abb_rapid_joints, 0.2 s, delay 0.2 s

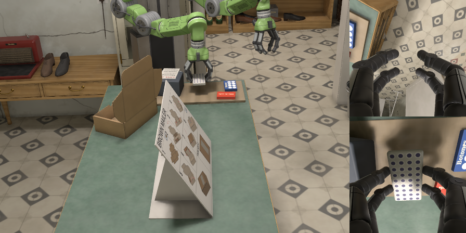R joints -21 -19 77 49 52 -137 10, 465 -51 82, -1 0 -100, 46 89 0, 51, tips 18 -36 146, 18 31 146, -18 32 146, -18 -34 146. L joints 13 -26 86 58 52 -133 -53, 501 283 150, 21 0 -98, 0 100 0, 30, tips 18 23 146, 18 -23 146, -18 -22 146, -18 23 146. Torso joints 770. Base. Camera 2158 -911 949, -80 35 -49, 43 90 -6
T_ROB_R: MoveAbsJ [-20.7,-18.8,77.2,48.7,51.7,-136.5,9.9], vmax, fine, tool0;
T_ROB_R: g_MoveTo 51.3;
T_ROB_R: Set_thumb [18.4,-35.8,146.2];
T_ROB_R: Set_index [18.4,31.4,146.1];
T_ROB_R: Set_middle [-18.4,32.4,146.4];
T_ROB_R: Set_ring [-18.4,-34.3,146.3];
T_ROB_L: MoveAbsJ [13.1,-26.4,85.6,57.9,51.8,-133.1,-53.1], vmax, fine, tool0;
T_ROB_L: g_MoveTo 30.1;
T_ROB_L: Set_thumb [18.4,23.2,146.1];
T_ROB_L: Set_index [18.4,-22.9,146.2];
T_ROB_L: Set_middle [-18.4,-22.4,146.4];
T_ROB_L: Set_ring [-18.4,23.0,146.5];
Set_torso [769.8];
Set_base [0.0,0.0,0.0];

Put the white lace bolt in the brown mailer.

T_ROB_R: MoveAbsJ [-18.3,-25.8,88.9,51.4,61.6,-152.3,8.0], vmax, fine, tool0;
T_ROB_R: g_MoveTo 36.3;
T_ROB_R: Set_thumb [18.4,-28.7,145.2];
T_ROB_R: Set_index [18.4,15.8,142.6];
T_ROB_R: Set_middle [-18.4,16.2,142.9];
T_ROB_R: Set_ring [-18.4,-15.7,142.6];
T_ROB_L: g_MoveTo 30.6;
T_ROB_L: Set_thumb [18.4,23.4,146.1];
T_ROB_L: Set_index [18.4,-23.3,146.3];
T_ROB_L: Set_middle [-18.4,-22.8,146.5];
T_ROB_L: Set_ring [-18.4,23.3,146.6];
Set_base [0.1,0.1,0.0];
